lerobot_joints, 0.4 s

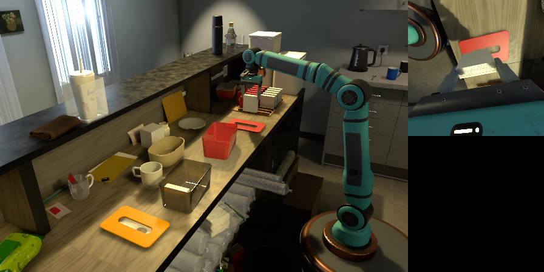R joints 32 6 78 0 96 75, 612 -344 203, 0 0 -100, 96 -29 0, 81. Base. Camera 553 1386 774, 17 -89 -43, -98 -18 -2
{"j1.pos": 31.9, "j2.pos": 5.9, "j3.pos": 78.0, "j4.pos": -0.1, "j5.pos": 96.1, "j6.pos": 74.9, "grip.pos": 74, "forward.pos": 0.0, "left.pos": 0.0, "turn_left.pos": 0.0}

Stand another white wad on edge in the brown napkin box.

{"j1.pos": 21.5, "j2.pos": 3.9, "j3.pos": 80.3, "j4.pos": -0.1, "j5.pos": 95.9, "j6.pos": 84.8, "grip.pos": 73, "forward.pos": 0.0, "left.pos": 0.1, "turn_left.pos": 0.0}
